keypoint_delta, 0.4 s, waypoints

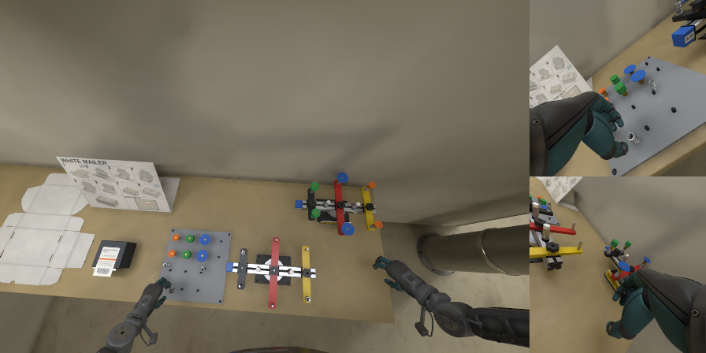R 427 782 -42, 0 100 1, -42 -1 91, 38, tips 15 20 124, 24 73 126, 6 74 125, -10 40 66. L -409 918 -117, -2 100 0, -8 0 -100, 27, tips 15 -26 125, 24 -68 125, 6 -68 125, -10 -40 66. Base. Camera 1835, 0 92 40, 100 0 0

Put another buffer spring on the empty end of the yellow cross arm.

R500500500498500504502500496t500500500i500501500m500500500r500500500 L509520498501500495502500504t500500500i500500500m500500500r500500500 B500500500
